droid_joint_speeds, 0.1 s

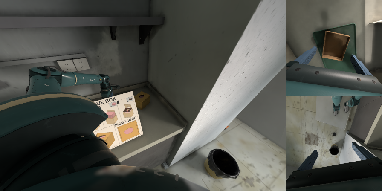R joints 125 60 -101 123 -65 97 -117, 346 -232 1213, 0 0 -100, 0 100 0, 110. L joints 73 85 -101 71 -82 63 -65, 343 631 920, 0 1 -100, -76 -65 0, 110. Torso joints 506. Base. Head 41 39. Camera 94 56 1445, 58 51 -63, 66 -75 0

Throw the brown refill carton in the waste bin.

[0.00, -0.01, 0.00, -0.01, 0.00, 0.00, 0.00, 0.00, -0.11, -0.05, -0.04, -0.07, 0.11, -0.16, -0.02, 0.00, -0.001, 0.000, 0.000, 0.00, 0.00, 0.00]
